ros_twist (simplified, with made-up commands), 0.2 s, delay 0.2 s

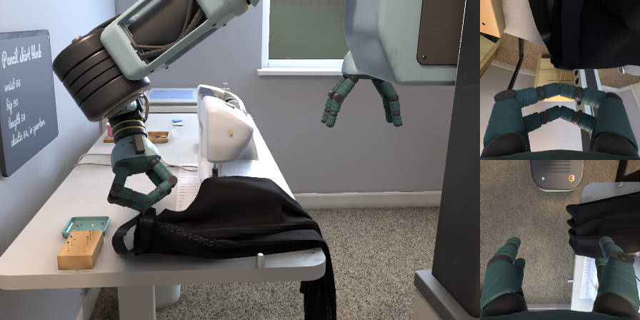R 411 22 242, 0 0 -100, 0 100 0, 112, tips 19 -66 131, 19 66 131, -19 66 131, -19 -66 131. L 287 427 107, -58 -24 -77, 38 -92 0, 0, tips 19 4 110, 19 -6 111, -19 -5 110, -19 5 110. Camera -519 335 425, 96 -8 -27, -8 -100 1

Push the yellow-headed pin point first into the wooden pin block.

right_twist: {linear: {x: 0.000, y: 0.000, z: 0.000}, angular: {x: 0.00, y: 0.00, z: 0.00}}
right_gripper: {position: 0.112}
right_thumb: {thumb_x: 0.000, thumb_y: 0.000, thumb_z: 0.000}
right_index: {index_x: 0.000, index_y: 0.000, index_z: 0.000}
right_middle: {middle_x: 0.000, middle_y: 0.000, middle_z: 0.000}
right_ring: {ring_x: 0.000, ring_y: 0.000, ring_z: 0.000}
left_twist: {linear: {x: 0.002, y: -0.001, z: 0.046}, angular: {x: 0.00, y: 0.00, z: 0.00}}
left_gripper: {position: 0.000}
left_thumb: {thumb_x: 0.000, thumb_y: 0.000, thumb_z: 0.000}
left_index: {index_x: 0.000, index_y: 0.000, index_z: 0.000}
left_middle: {middle_x: 0.000, middle_y: 0.000, middle_z: 0.000}
left_ring: {ring_x: 0.000, ring_y: 0.000, ring_z: 0.000}
